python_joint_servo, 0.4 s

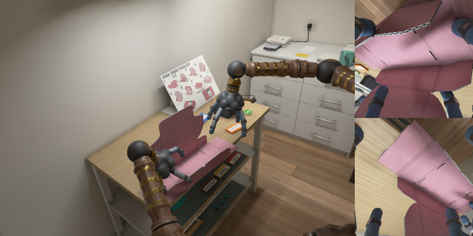R joints 46 85 -83 93 91 -86 -38, 753 -201 939, 6 21 -98, 8 97 21, 194, tips 0 -106 181, 107 0 180, 0 107 180, -107 0 180. L joints 39 59 -61 81 81 -90 -54, 796 152 868, 4 -55 -83, -6 83 -55, 153, tips 0 86 179, 87 -1 179, 0 -87 179, -87 0 179. Torso joints 227. Base. Camera 172 698 1683, 60 -59 -54, -74 -67 -10
right.servo_j([0.798, 1.488, -1.456, 1.628, 1.591, -1.493, -0.665])
right.gripper.move(0.194)
right.move_thumb(0.000, -0.106, 0.181)
right.move_index(0.107, 0.000, 0.180)
right.move_middle(0.000, 0.107, 0.180)
right.move_ring(-0.107, 0.000, 0.180)
left.servo_j([0.678, 1.034, -1.062, 1.409, 1.410, -1.569, -0.940])
left.gripper.move(0.153)
left.move_thumb(0.000, 0.086, 0.179)
left.move_index(0.087, -0.001, 0.179)
left.move_middle(0.000, -0.087, 0.179)
left.move_ring(-0.087, 0.000, 0.179)
torso.move(0.227)
base.move(0.000, 0.000, 0.000)

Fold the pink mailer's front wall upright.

right.servo_j([0.778, 1.451, -1.479, 1.601, 1.553, -1.470, -0.675])
right.gripper.move(0.195)
right.move_thumb(0.000, -0.110, 0.179)
right.move_index(0.109, 0.000, 0.178)
right.move_middle(0.000, 0.109, 0.178)
right.move_ring(-0.109, 0.000, 0.179)
left.servo_j([0.683, 1.019, -1.060, 1.408, 1.406, -1.553, -0.936])
left.gripper.move(0.160)
left.move_thumb(0.000, 0.093, 0.178)
left.move_index(0.085, -0.001, 0.178)
left.move_ring(-0.085, 0.000, 0.179)
